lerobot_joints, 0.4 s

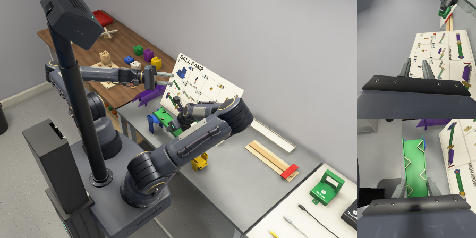R joints 10 53 36 116 -42 19 142, 379 60 930, -2 59 -81, 100 3 0, 53. L joints 87 73 74 114 22 24 -19, 494 224 1044, 66 -75 1, -18 -18 -97, 30. Torso joints 576. Base. Camera -272 -768 2015, 45 55 -70, 77 -64 -1
{"right_j1.pos": 9.6, "right_j2.pos": 53.1, "right_j3.pos": 36.5, "right_j4.pos": 115.8, "right_j5.pos": -42.1, "right_j6.pos": 18.5, "right_j7.pos": 142.4, "right_grip.pos": 48, "left_j1.pos": 86.7, "left_j2.pos": 73.2, "left_j3.pos": 73.9, "left_j4.pos": 114.3, "left_j5.pos": 22.5, "left_j6.pos": 24.0, "left_j7.pos": -19.1, "left_grip.pos": 28, "t1.pos": 576.1, "forward.pos": 0.0, "left.pos": 0.0, "turn_left.pos": 0.0}

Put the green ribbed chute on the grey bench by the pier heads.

{"right_j1.pos": 10.0, "right_j2.pos": 53.7, "right_j3.pos": 36.3, "right_j4.pos": 115.8, "right_j5.pos": -42.4, "right_j6.pos": 17.9, "right_j7.pos": 141.9, "right_grip.pos": 40, "left_j1.pos": 86.7, "left_j2.pos": 73.2, "left_j3.pos": 73.8, "left_j4.pos": 114.2, "left_j5.pos": 22.5, "left_j6.pos": 24.0, "left_j7.pos": -19.1, "left_grip.pos": 28, "t1.pos": 576.0, "forward.pos": 0.0, "left.pos": 0.0, "turn_left.pos": 0.0}
